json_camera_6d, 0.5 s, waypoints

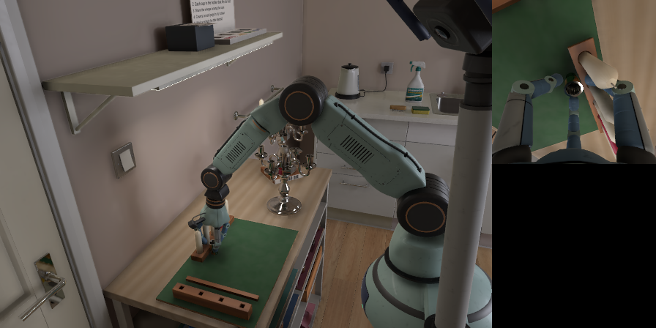R -107 254 1153, -8 89 46, -29 -46 84, 40, tips 0 -28 147, 24 14 146, -24 14 147. Base. Camera 775, -4 -90 -43
{"arm": {"position": [-0.107, 0.254, 1.153], "rotation": [-0.952, 0.063, -0.299, -0.294, -0.460, 0.838], "gripper": 0.040, "thumb": [0.000, -0.028, 0.147], "index": [0.024, 0.014, 0.146], "middle": [-0.024, 0.014, 0.147]}, "base": [0.000, 0.000, 0.000]}

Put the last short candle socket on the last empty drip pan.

{"arm": {"position": [-0.106, 0.259, 1.155], "rotation": [-0.952, 0.062, -0.300, -0.294, -0.462, 0.837], "gripper": 0.030, "thumb": [0.000, -0.022, 0.147], "index": [0.020, 0.012, 0.146], "middle": [-0.020, 0.012, 0.147]}, "base": [0.000, 0.000, 0.000]}
